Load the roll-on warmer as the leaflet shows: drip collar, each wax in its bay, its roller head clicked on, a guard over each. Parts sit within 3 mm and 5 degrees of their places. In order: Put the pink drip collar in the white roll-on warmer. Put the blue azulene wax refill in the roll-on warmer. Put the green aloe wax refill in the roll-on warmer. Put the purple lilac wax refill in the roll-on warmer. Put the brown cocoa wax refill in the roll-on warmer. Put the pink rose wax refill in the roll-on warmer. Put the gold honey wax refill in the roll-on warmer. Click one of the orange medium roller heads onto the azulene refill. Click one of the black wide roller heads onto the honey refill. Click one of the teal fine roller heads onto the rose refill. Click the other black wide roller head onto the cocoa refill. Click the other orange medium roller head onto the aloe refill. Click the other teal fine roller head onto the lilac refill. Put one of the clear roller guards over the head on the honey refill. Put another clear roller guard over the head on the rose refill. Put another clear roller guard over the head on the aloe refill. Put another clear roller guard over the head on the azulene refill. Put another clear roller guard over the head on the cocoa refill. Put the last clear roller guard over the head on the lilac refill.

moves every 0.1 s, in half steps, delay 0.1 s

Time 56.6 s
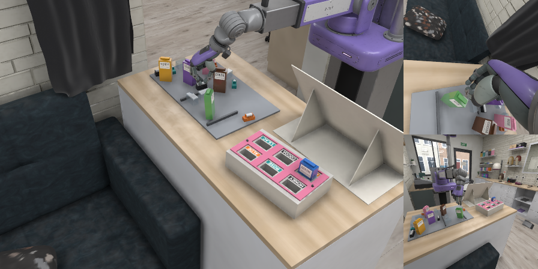C541 R509701555512599503401512507000t516544617i523560621m506558620r492529564l483531557e550650571

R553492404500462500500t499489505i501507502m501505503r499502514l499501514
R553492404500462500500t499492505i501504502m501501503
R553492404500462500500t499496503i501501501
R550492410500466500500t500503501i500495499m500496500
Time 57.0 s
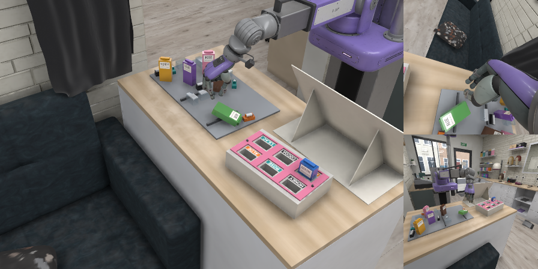C541 R520700535510599508403512480010t515537622i524564623m507560623r492531578l482532570e559649558

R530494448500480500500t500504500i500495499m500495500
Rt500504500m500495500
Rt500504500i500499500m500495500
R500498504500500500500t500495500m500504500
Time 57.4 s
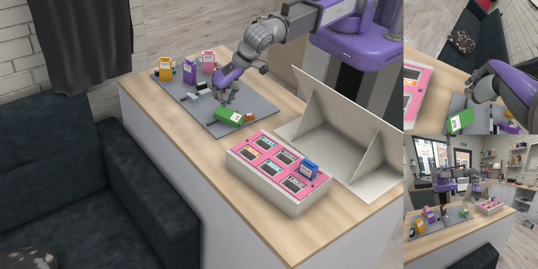C541 R524699528510599509405512472000t515542622i524560622m507554623r492531578l482532570e561649553

R502500506504496502500t500490500i500503501m500509500
R503504512506490504500t500487500i500507501m500512500
R502510524510482505500t500488500i500509501m500511500
R502518532515476507500t500488500i500510500m500511500
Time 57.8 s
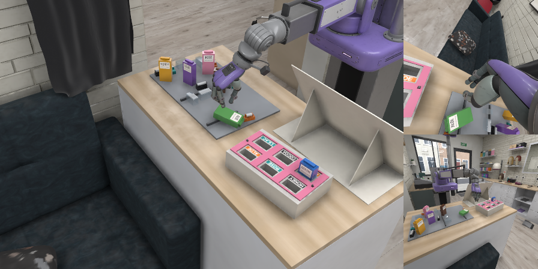C541 R524700530506599515407511466022t515530622i524566623m507566623r492531578l482532570e562650554

R503526538519472509500t500489500i500511500m500511500
R505530540519470511500t500489500i500511499m500511500
R505528540519468513500t500489500i500511500m500511500
R507528540519468513500t500489500i500510500m500510500
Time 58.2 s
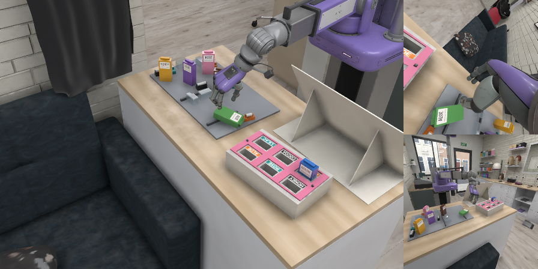C541 R525706538495596528415510448049t515516622i524580623m507581623r492531578l482532570e566656560

R507528542519468513500
R505528542517468515500
R505530542515468517500
R507530542515468517500
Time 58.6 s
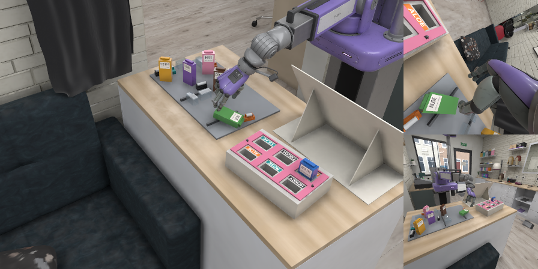C541 R525712546477590536428510431063t515509622i524587623m507587623r492531578l482532570e571663568

R507530544515468517500
R507530544513468517500
R505534542513470519500
R505536538511472517500
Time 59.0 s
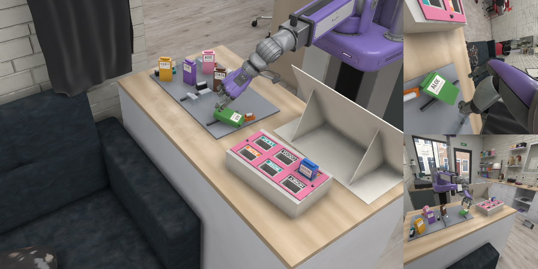C541 R526719554458582538444509418063t515509622i524587623m507587623r492531578l482532570e577671578

R504540528507480512500
R503538518503490508500
R501524508500496504500
R500508502
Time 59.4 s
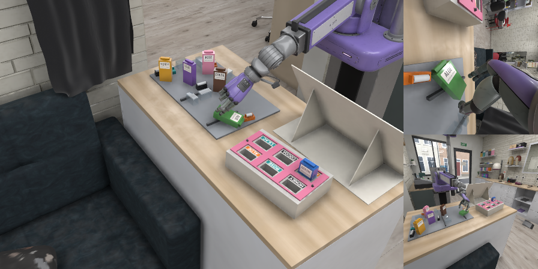C541 R526726558449578536452509413063t515509622i524587623m507587623r492531578l482532570e580677583

hold
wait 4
R500500504
hold
hold
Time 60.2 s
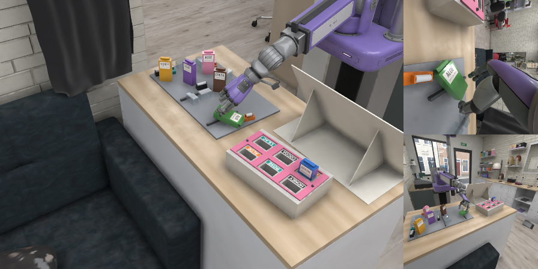C541 R526726558449578536452509413063t515509622i524587623m507587623r492531578l482532570e580678583

R498498502
hold
hold
R508508497
R516518493500498500500
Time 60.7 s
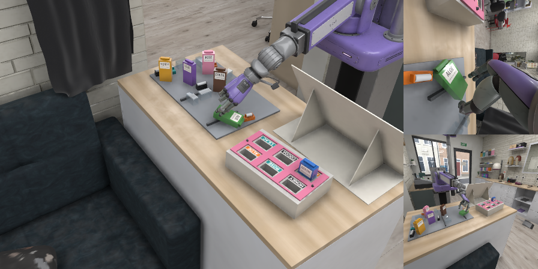C541 R526727558449578536452509413063t515509622i524587623m507587623r492531578l482532570e580679583

R516526493
R510530495
R504532500
R502528502
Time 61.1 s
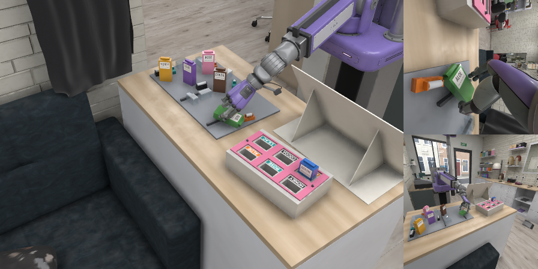C541 R528733556449578536453509412063t515509622i524587623m507587623r492531578l482532570e582684582

R500514502
hold
hold
Rt500503500i500499500m500496500
Rt500505500i500497500m500495500
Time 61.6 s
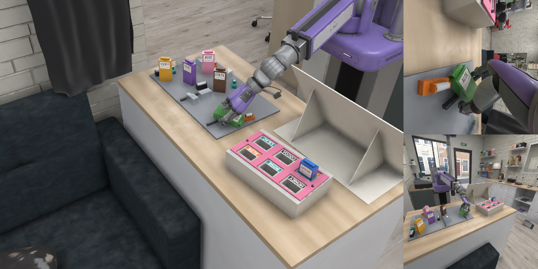C541 R528735556449578536453509412062t515509622i524586623m507586623r492531578l482532570e582686582

Rm500495500
Ri500497500m500495500
Ri500497500m500495500
Rt500502500m500494500
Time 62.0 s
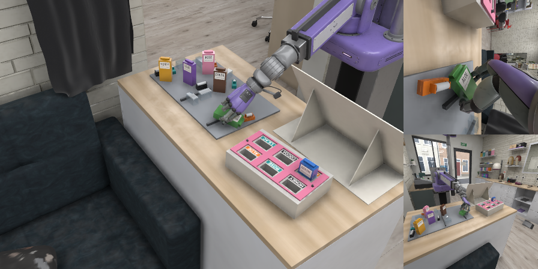C541 R528735556449578536453509412053t515513622i524583623m507580623r492531578l482532570e582686582

Rt500502500i500498500m500494500
Rt500503500i500498500m500497500
Rt500498500m500500499
Ri500498500
hold
Ri500498500
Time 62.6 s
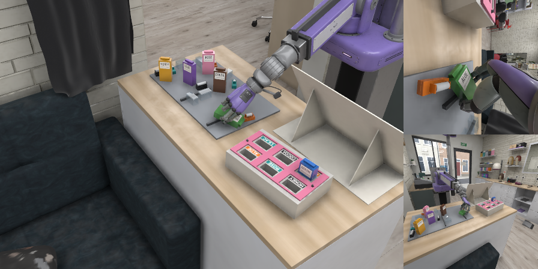C541 R528735556449578536453509412050t516513622i524579623m507577623r492531578l482532570e582686582

Ri500498500
hold
Ri500496500
Ri500493500
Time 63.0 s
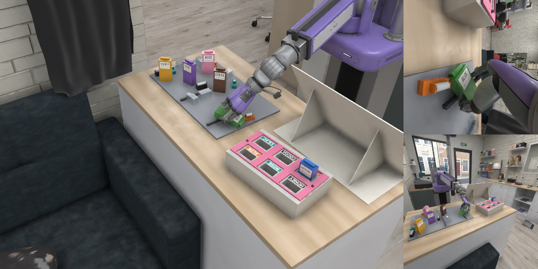C541 R528735556449578536453509412050t516512622i524578623m507577623r492531578l482532570e582686582

Rt500502500i500497500
Rt500511498i500495499m500496499r500500498l501500499
Rt501520496i499491498m499492498r500499496l501499497
Rt501522495i499487498m499490498r500499496l502499496
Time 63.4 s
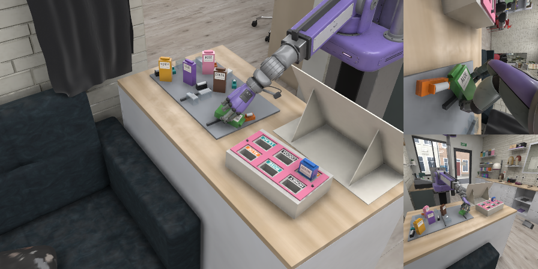C541 R528735556449578536453509412046t515514622i524576623m507576622r492531578l482532570e582686582

Rr500499496l502499496
Rt502521496i498485498m500490498r500499496l502500496
Rt502521495r500499496l501499496
Rr500499496l501499496
Rt502522495i499486498r500499496l501500497
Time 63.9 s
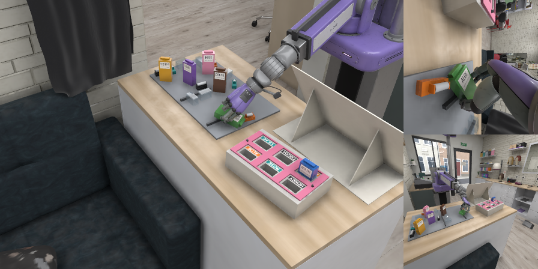C541 R528735556449578536453509412045t515515622i524575623m506574622r492529571l484530561e582686582

Rr500499496l500500498
R498492500r500499496l500500498
R496486500
R494476498r500500496l500501499
R494468498
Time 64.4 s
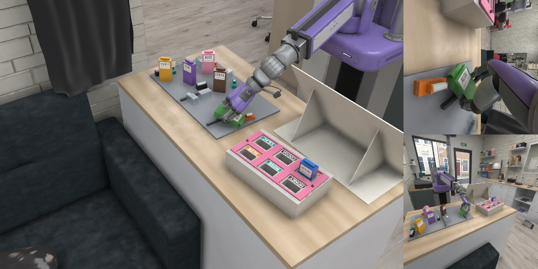C541 R528734556449578536453509412045t515515622i524575623m506574622r492528567l483530558e581684582

R492462497498502496500
R492462497493502490500r500500497l501501499
R487468493489504483500
R481476489484506475500
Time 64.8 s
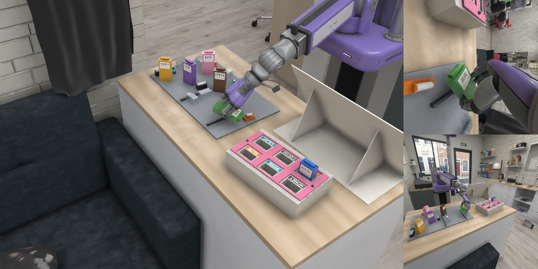C541 R526727555453581534452508413045t515515622i524575623m506574622r492528565l483531557e577677581

R477484486480506471500
R477490486478506469500
R477494486476506468500
R475496486476506468500
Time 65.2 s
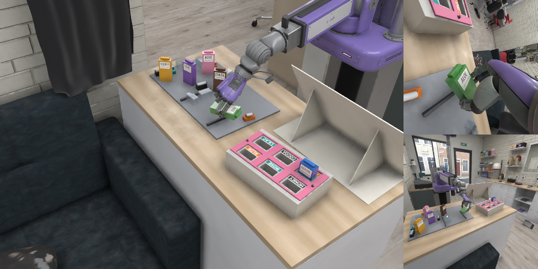C541 R523725552469592525450507414045t515515622i524575623m506574622r492528564l483531556e568673581

R475496486478506467500
R477498486478506469500
R477498486476508470500
R477500488476508470500
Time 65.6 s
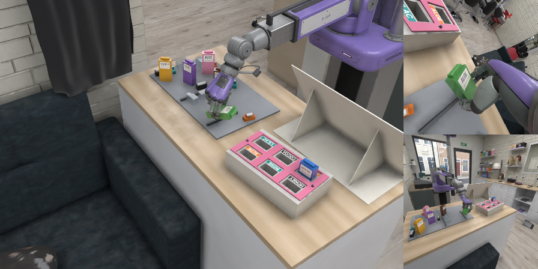C541 R519725547495599509447505415045t515515622i524575623m506574622r492528564l483531556e551672584

R477500488476506470500
R477500488476506470500
R477500488476506470500
R477500488474508470500
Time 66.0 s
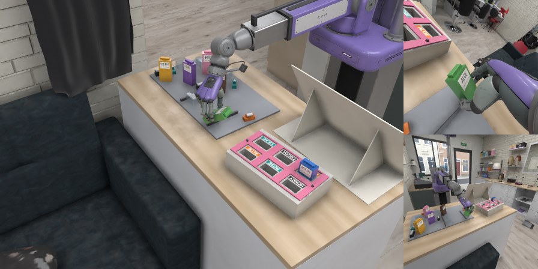C541 R515725543517598491444502417045t515515622i524575623m506574622r492528564l483531556e539674586

R477500488474508472500
R479502487474506472500
R479502487474506472500
R479502485474506470500
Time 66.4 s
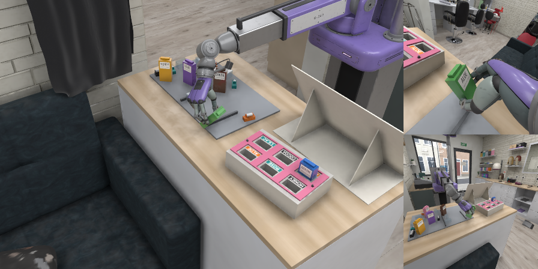C541 R511726540536589473441500420045t515515622i524575623m506574622r492528564l483531556e527680590

R479502487474506470500
R479502487474508472500t503522495i498486498
R479502487472508474500
R479506485472508472500
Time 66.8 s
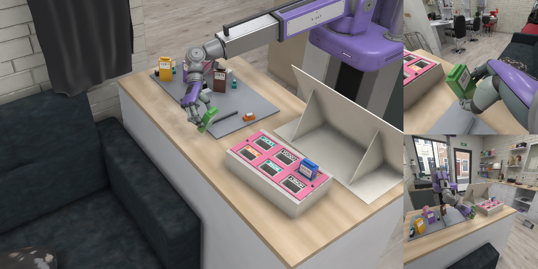C541 R507726536551574456436498423045t515515622i524575623m506574622r492528564l483531556e518689592

R481508487474506474500
R483514487476506476500
R487518491481504483500
R494524496487502489500
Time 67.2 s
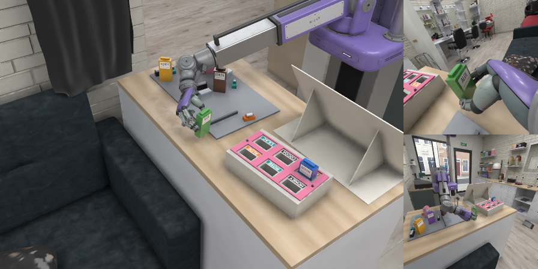C541 R503728532560555442433496426045t515515622i524575623m506574622r492528564l483531556e512700593

R498514500494502494500
hold
hold
hold
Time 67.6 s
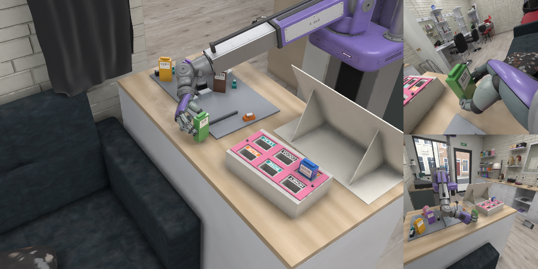C541 R502730532562550439432496427045t515515622i524575623m506574622r492528564l483531556e511703593

hold
hold
R502496500
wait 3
R502504504
R502512504502498500500
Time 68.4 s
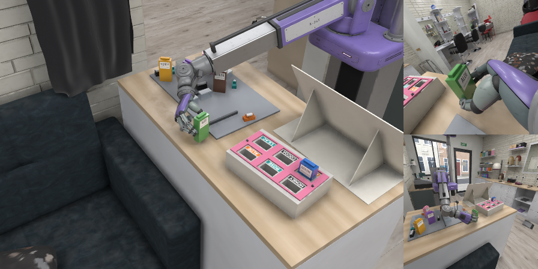C541 R502730531562550439432496427045t515515622i524575623m506574622r492528564l483531556e511704593

R502516504
R502514502
R502508502
hold
